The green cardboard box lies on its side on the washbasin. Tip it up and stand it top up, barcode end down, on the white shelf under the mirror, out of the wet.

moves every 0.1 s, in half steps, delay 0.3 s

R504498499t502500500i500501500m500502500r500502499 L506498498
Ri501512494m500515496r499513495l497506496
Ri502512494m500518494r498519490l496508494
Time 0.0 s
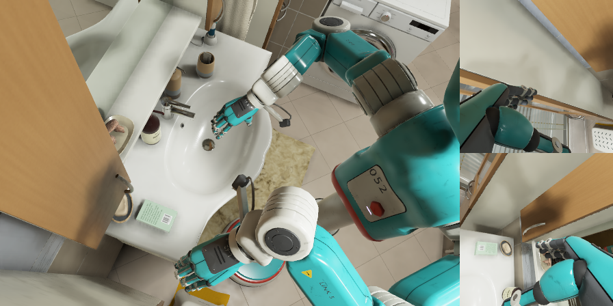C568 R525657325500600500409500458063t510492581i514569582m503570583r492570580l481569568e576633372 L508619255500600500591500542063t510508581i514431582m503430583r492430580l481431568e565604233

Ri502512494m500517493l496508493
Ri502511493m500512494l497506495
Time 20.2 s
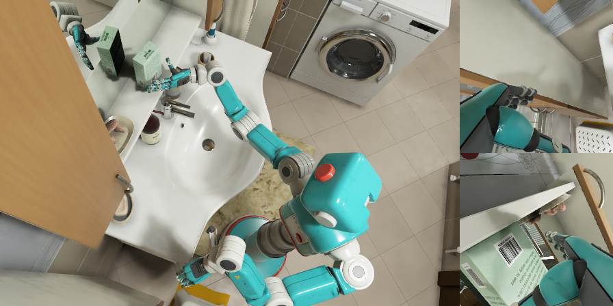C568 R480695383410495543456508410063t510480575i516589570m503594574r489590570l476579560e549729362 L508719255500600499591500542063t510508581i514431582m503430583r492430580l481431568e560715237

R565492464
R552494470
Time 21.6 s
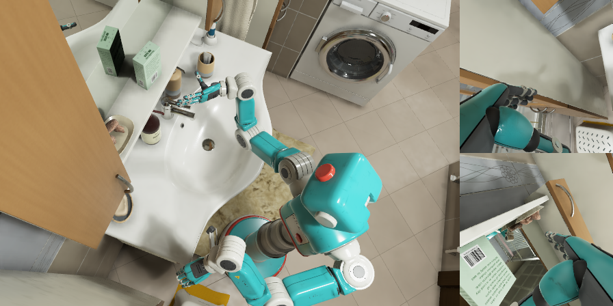C568 R499693374410495543456508410063t510480575i516589570m503594574r489590570l476579560e554737360 L508719255500600499591500542063t510508581i514431582m503430583r492430580l481431568e560715237

hold
hold
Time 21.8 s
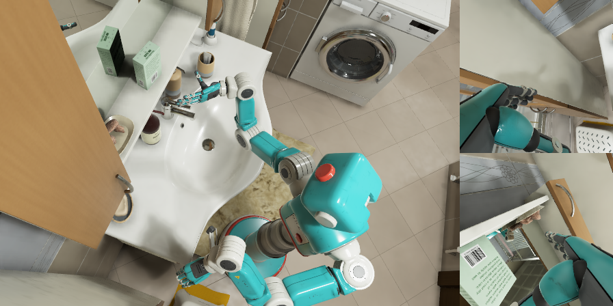C568 R498693374410495543456508410063t510480575i516589570m503594574r489590570l476579560e554737360 L508719255500600499591500542063t510508581i514431582m503430583r492430580l481431568e560715237

hold
hold
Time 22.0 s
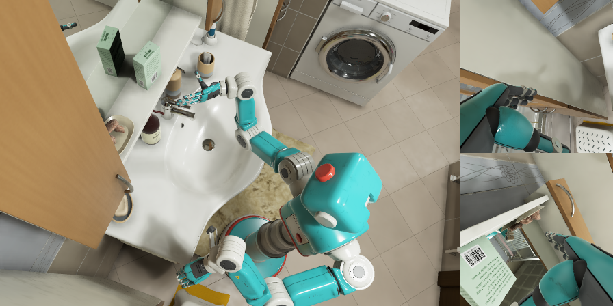C568 R498693374410495543456508410063t510480575i516589570m503594574r489590570l476579560e554737360 L508719255500600499591500542063t510508581i514431582m503430583r492430580l481431568e560715237

hold
hold
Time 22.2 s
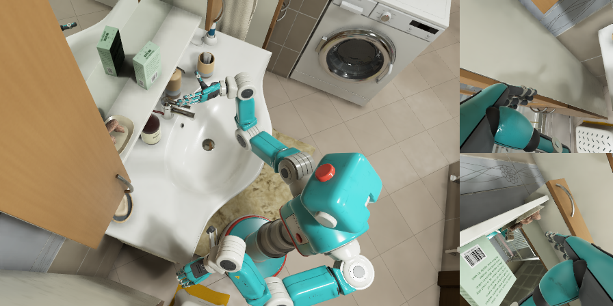C568 R498693374410495543456508410063t510480575i516589570m503594574r489590570l476579560e554737360 L508719255500600499591500542063t510508581i514431582m503430583r492430580l481431568e560715237

hold
hold
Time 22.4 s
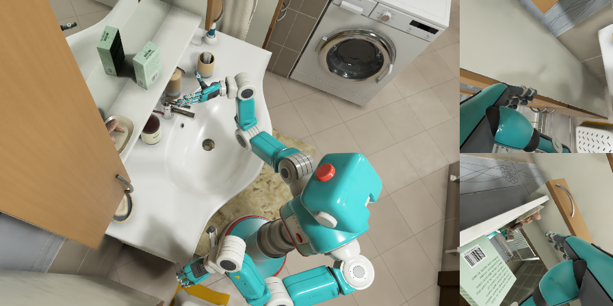C568 R498693374410495543456508410063t510480575i516589570m503594574r489590570l476579560e554737360 L508719255500600499591500542063t510508581i514431582m503430583r492430580l481431568e560715237

done
